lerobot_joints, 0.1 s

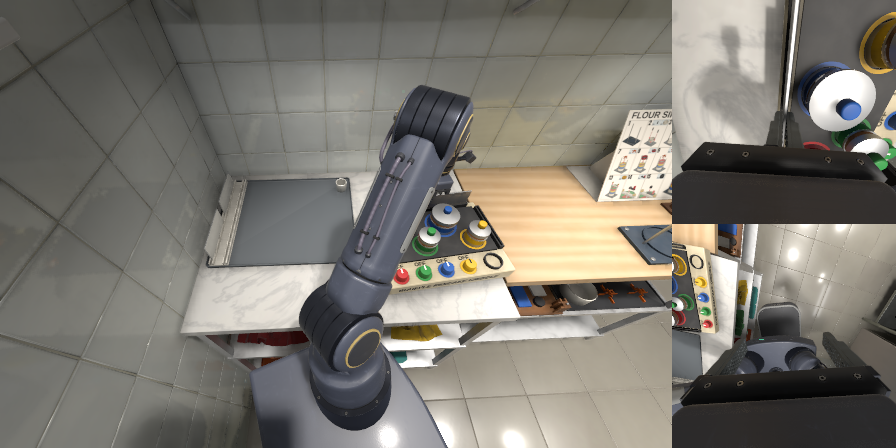R joints -33 16 10 68 -18 109 39, 369 -79 463, 0 0 -100, 0 -100 0, 110. L joints 15 37 -27 76 0 57 -49, 475 497 105, 0 0 -100, -23 -97 0, 4. Torso joints 531. Base. Head 68 52. Camera 1 71 717, 23 57 -79, 93 -37 0
{"right_j1.pos": -32.8, "right_j2.pos": 15.9, "right_j3.pos": 10.4, "right_j4.pos": 68.3, "right_j5.pos": -18.4, "right_j6.pos": 109.3, "right_j7.pos": 39.1, "right_grip.pos": 100, "left_j1.pos": 15.0, "left_j2.pos": 37.3, "left_j3.pos": -27.1, "left_j4.pos": 76.3, "left_j5.pos": 0.0, "left_j6.pos": 57.4, "left_j7.pos": -48.6, "left_grip.pos": 3, "t1.pos": 530.7, "forward.pos": 0.0, "left.pos": 0.0, "turn_left.pos": 0.0, "pan.pos": 68.0, "tilt.pos": 52.1}

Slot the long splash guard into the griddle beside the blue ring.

{"right_j1.pos": -32.8, "right_j2.pos": 16.0, "right_j3.pos": 10.4, "right_j4.pos": 68.2, "right_j5.pos": -18.4, "right_j6.pos": 109.3, "right_j7.pos": 39.0, "right_grip.pos": 100, "left_j1.pos": 15.2, "left_j2.pos": 37.8, "left_j3.pos": -27.0, "left_j4.pos": 75.9, "left_j5.pos": 0.1, "left_j6.pos": 57.6, "left_j7.pos": -48.6, "left_grip.pos": 0, "t1.pos": 530.7, "forward.pos": 0.0, "left.pos": 0.0, "turn_left.pos": 0.0, "pan.pos": 67.8, "tilt.pos": 52.0}
